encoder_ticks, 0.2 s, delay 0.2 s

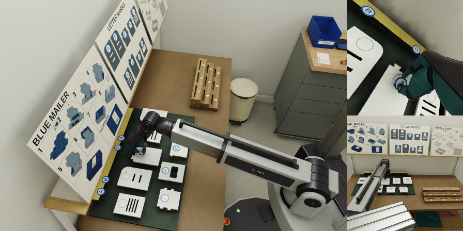R joints 32 94 184 3 -71 -8, 670 -366 66, -22 10 -97, 88 -41 -24, 2, tips 15 32 122, 16 63 122, 7 36 87, -9 31 78, -18 32 70. Torso joints 546. Base. Camera 676 371 1139, -14 -65 -75, -98 18 3
2415,3112,184,2079,1244,1958,2,15,32,122,16,63,122,7,36,87,-9,31,78,-18,32,70,546,0,0,2048

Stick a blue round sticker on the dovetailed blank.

2416,3107,172,2086,1288,1955,2,15,32,122,16,63,122,7,36,87,-9,31,77,-18,32,70,546,0,0,2048
